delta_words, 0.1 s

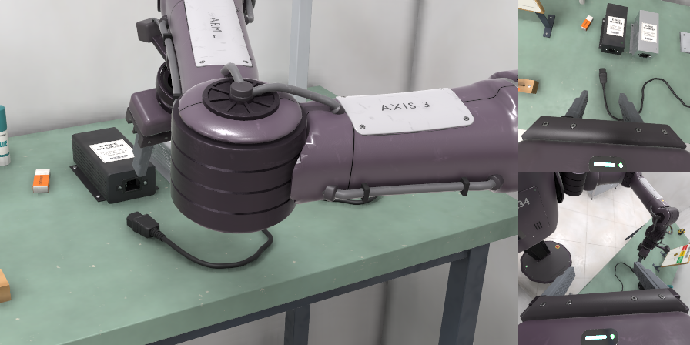R 298 167 989, -46 75 -48, -89 -42 19, 110. L -102 453 976, -23 85 47, 85 -5 52, 57. Camera 600, 1 43 90, 100 -3 0

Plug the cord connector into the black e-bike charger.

R right 0 tipaway 0 L left 13 down 36 away 33 tipnear 4 ccw 4 close 3
